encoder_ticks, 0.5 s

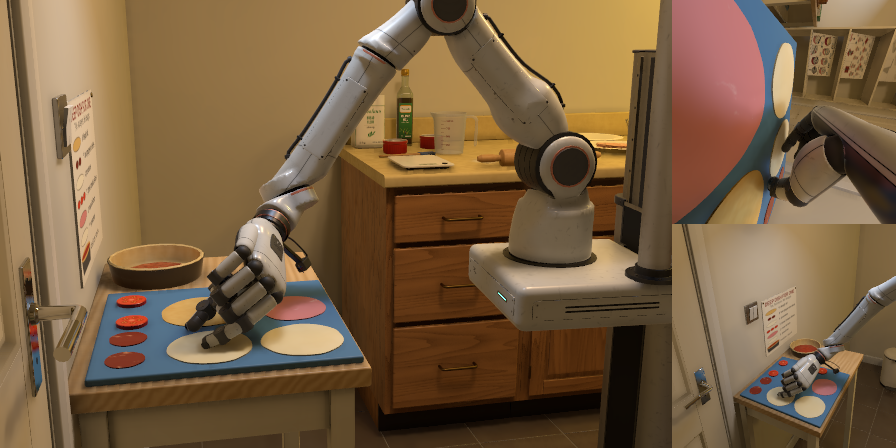R joints -4 33 113 -65 -59 -13, 691 225 28, 77 28 -57, -34 94 0, 32, tips 21 29 177, 21 104 178, 9 62 106, -14 58 94, -30 56 85. Torso joints 507. Base. Camera 630 1332 451, -12 -97 -23, -99 13 -1
2006,2423,3330,1310,1377,1898,32,21,29,177,21,104,178,9,62,106,-14,58,94,-30,56,85,507,0,0,2048

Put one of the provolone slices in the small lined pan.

2006,2430,3328,1313,1379,1894,26,21,34,177,21,98,178,9,62,106,-14,58,94,-30,56,85,507,0,0,2048
